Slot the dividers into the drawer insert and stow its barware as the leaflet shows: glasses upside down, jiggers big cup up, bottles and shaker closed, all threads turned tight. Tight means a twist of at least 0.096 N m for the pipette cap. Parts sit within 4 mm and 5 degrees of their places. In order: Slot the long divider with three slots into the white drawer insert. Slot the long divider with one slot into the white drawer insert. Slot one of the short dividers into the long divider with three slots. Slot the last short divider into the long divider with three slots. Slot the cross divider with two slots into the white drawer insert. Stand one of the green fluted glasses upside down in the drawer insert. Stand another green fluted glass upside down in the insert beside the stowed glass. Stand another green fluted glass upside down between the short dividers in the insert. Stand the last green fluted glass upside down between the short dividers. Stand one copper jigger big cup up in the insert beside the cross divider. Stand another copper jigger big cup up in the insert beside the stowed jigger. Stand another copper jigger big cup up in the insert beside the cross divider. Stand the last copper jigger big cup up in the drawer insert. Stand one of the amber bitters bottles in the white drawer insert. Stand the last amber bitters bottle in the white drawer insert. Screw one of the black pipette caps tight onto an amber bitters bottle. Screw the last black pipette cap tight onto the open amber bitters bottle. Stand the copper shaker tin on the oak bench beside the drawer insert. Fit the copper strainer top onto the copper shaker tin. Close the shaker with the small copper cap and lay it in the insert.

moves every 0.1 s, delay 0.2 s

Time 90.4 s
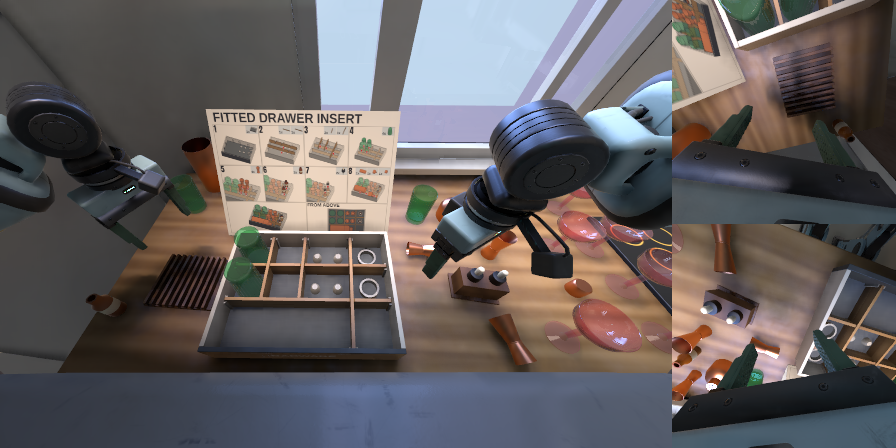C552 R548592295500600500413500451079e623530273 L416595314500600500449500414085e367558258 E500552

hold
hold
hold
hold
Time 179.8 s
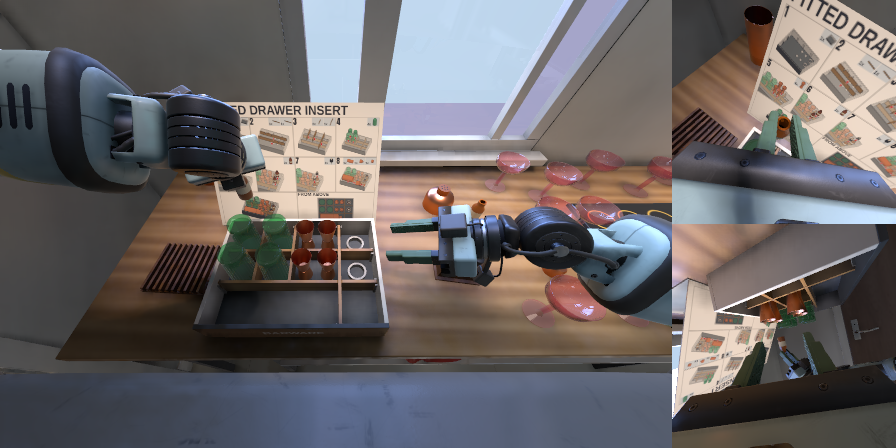C552 R524592305412542523474498403052e638565250 L449578339471570565591501541018e392525282 E500552

R515503510498501493493 L521494496500503500500
R531505520496501486500 L543490492500507500500
R538505524495501484500 L552491491500508500500
R537505523494501484500 L552495491500508500500e537492515
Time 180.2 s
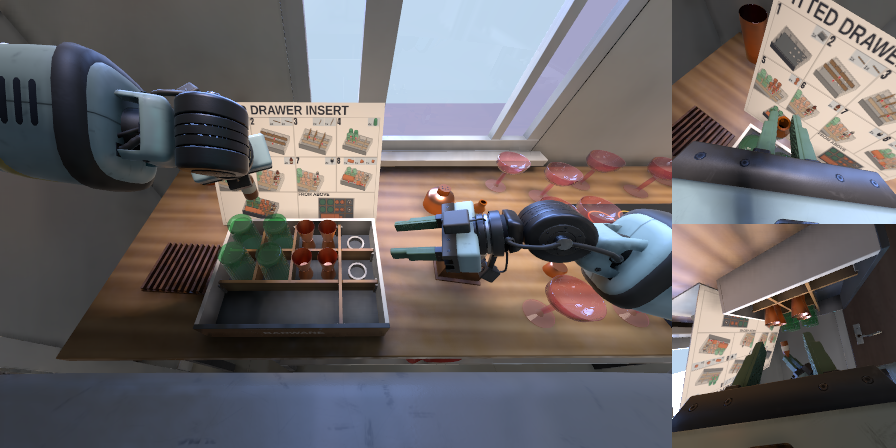C552 R529593308416549523473499404052e638564251 L455576338473570566593501537018e394524284 E500552

R536505523494502483500 L551498490500508500500
R536505523495502483500 L551499490500508499500
R537505523495501484500 L551502490500509499500
R538505523495501484500 L551506491500509500500
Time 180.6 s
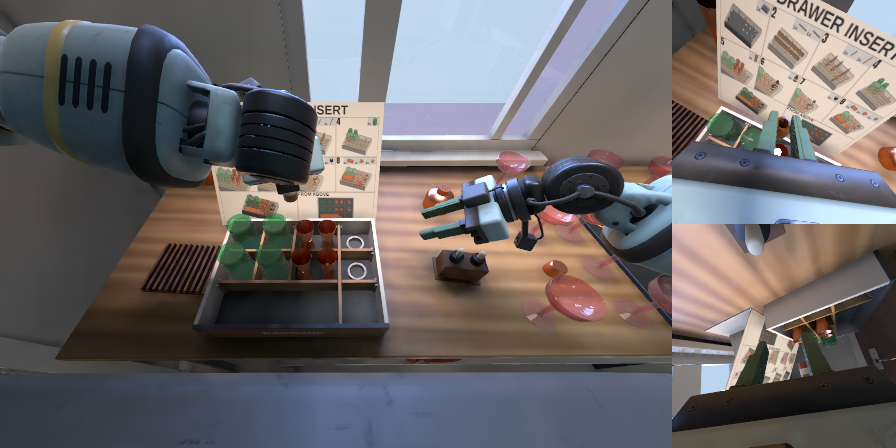C552 R545595318431570519471497404045e638560253 L478574333481570568597501526018e411521291 E500552

R537504523495502483500e493490515 L548513491500509500500
R537504523495502483500 L545522491500509499500
R537504522495501483500 L538532493500509499500
R537505522495501483500 L531539494500508500500e526520506
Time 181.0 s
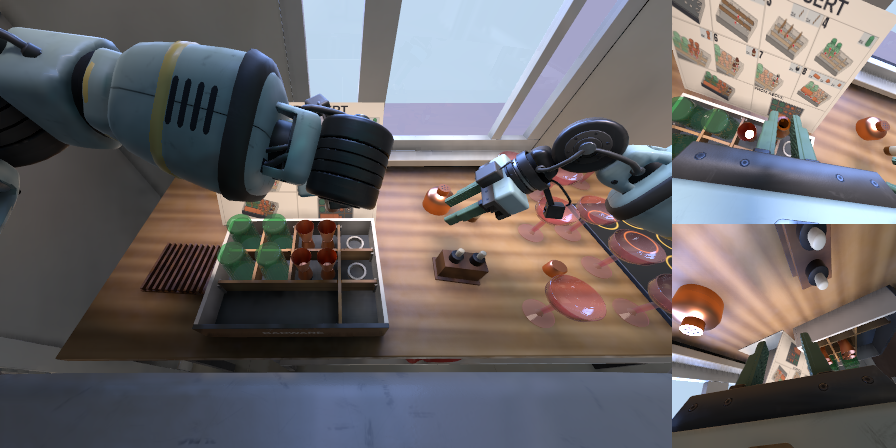C552 R561597329451586514469498405045e635557258 L500579329491571570599501513018e428523295 E500552

R537503523495502483500 L523539496500507500500e520520504
R537503522495502483500 L515536497500505500500e515519503
R537503522495501484500 L507531498
R536504522495501484500 L502525499
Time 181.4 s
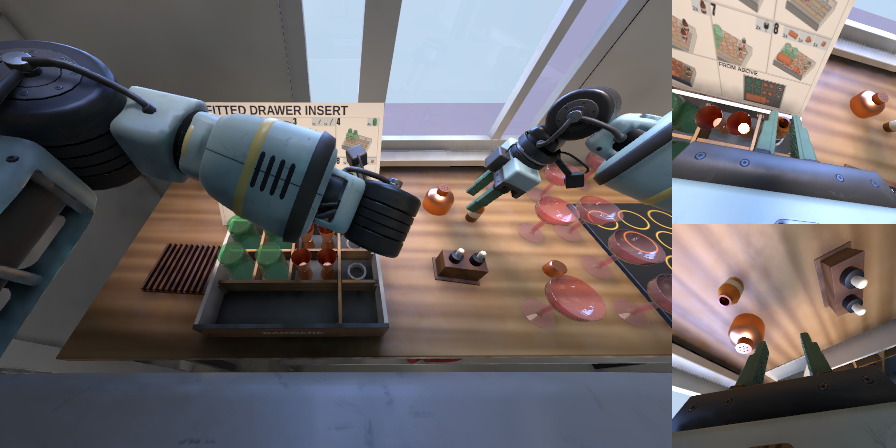C552 R578599339475596508466498406045e630554266 L513595327499571571600501501018e439532298 E500552

R530507518496501486500 L500516500
R521511512497501490500 L500508500
R513508508499500494500
R506504504500500497500
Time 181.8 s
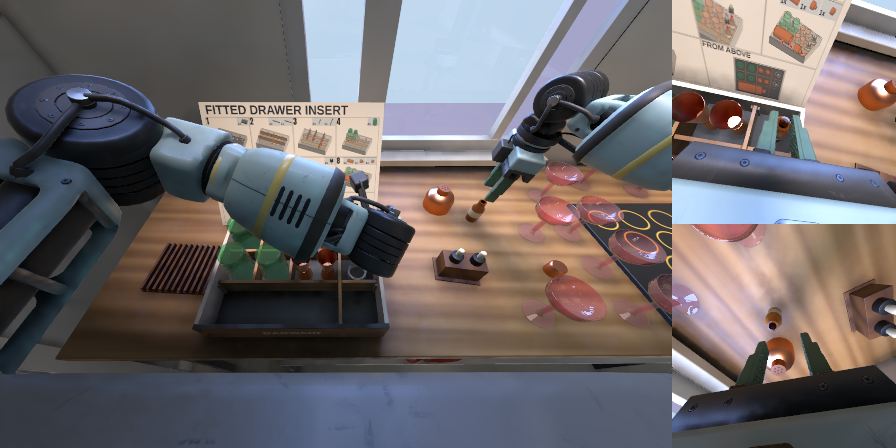C552 R593602348497600500464499407045e622551276 L514605327499571571600500501018e443538299 E500552

hold
R501501500
hold
R500500500
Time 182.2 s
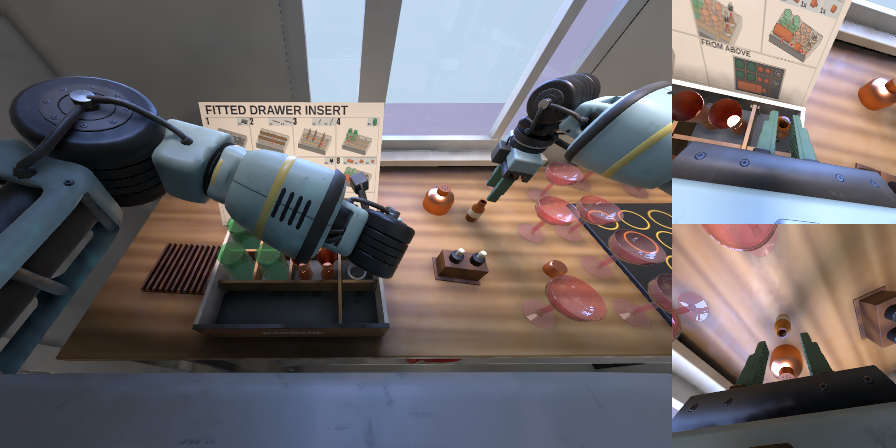C552 R595603349500600500464500407045e622552276 L514605327499571571600500501018e443538299 E500552

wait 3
R500510501 L496502500499500499500
R500520502499500499500 L492504500
R499522501 L494506500
R499517501 L499505500
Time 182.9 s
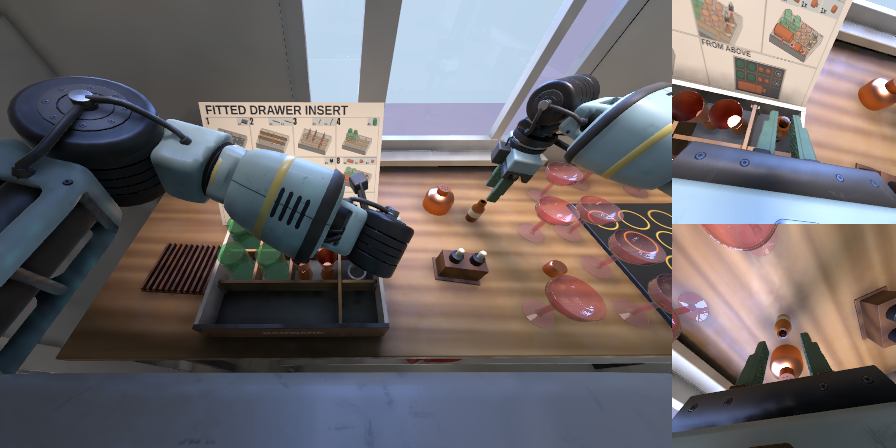C552 R595605349500600500464500407045e621552277 L513605327500571570600500501018e442538299 E500552

R501513500 L500504500
R500510500 L500504500
R500507499 L500504500
R500504500 L500504500
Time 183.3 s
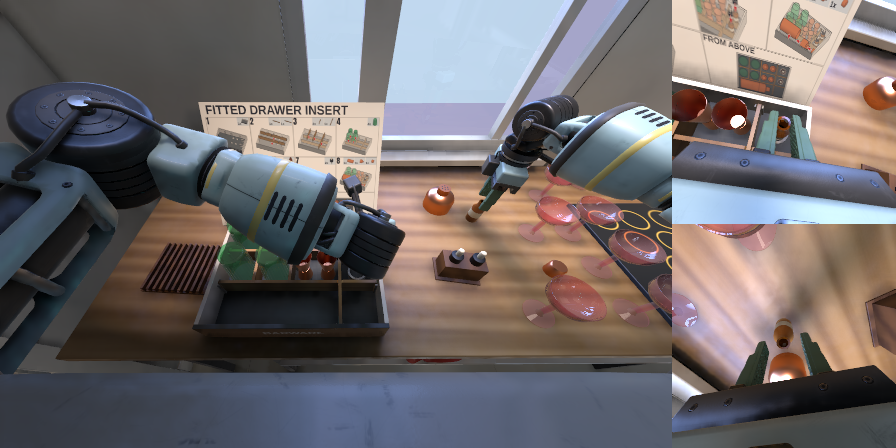C552 R595613350501600499464500407045e620556277 L512607327500571570600499500018e440540299 E500552

L500504500
L500505500
L500506500
L500506500
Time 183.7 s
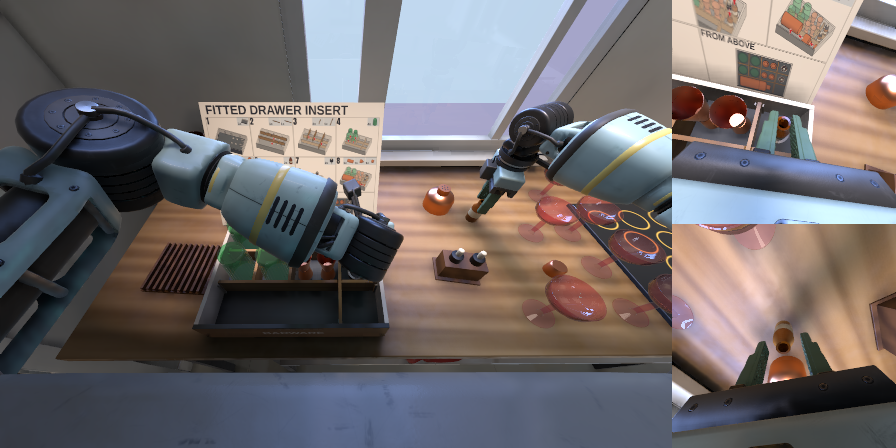C552 R595615350501600499464500407045e620556277 L512609327500571570600499500018e441541299 E500552

L500504499
hold
hold
R500501500500500500460 L500504500
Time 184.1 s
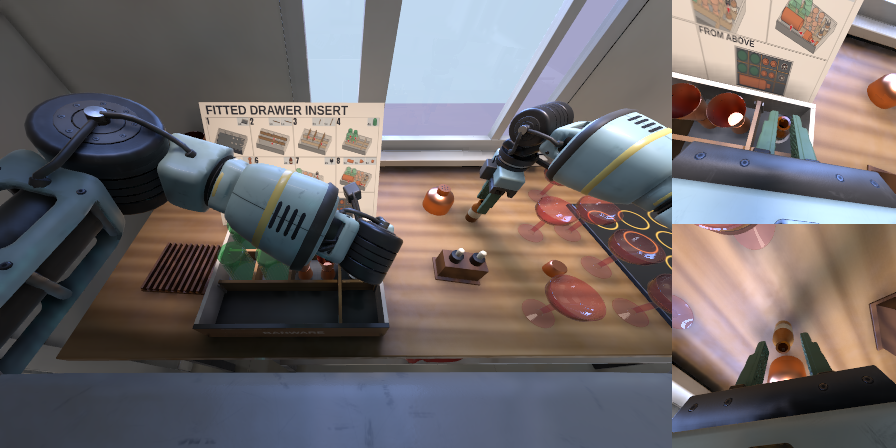C552 R595615350501600499464500407045e620556277 L512610327500571571600500501018e441542299 E500552

R500500500500500500460
R500500500500500500461
R500500501
hold
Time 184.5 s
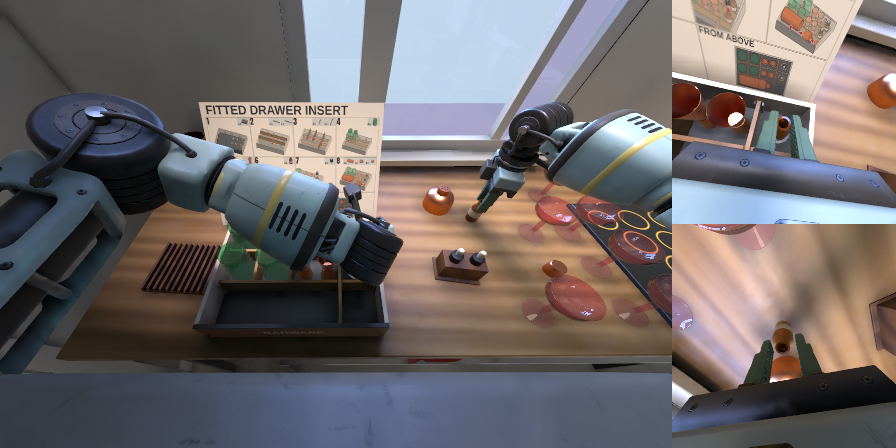C552 R595615350501600499464500407024e620556277 L512610327500571571600500501018e441542299 E500552

hold
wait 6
R500500501 L500504500499500500512
hold
hold
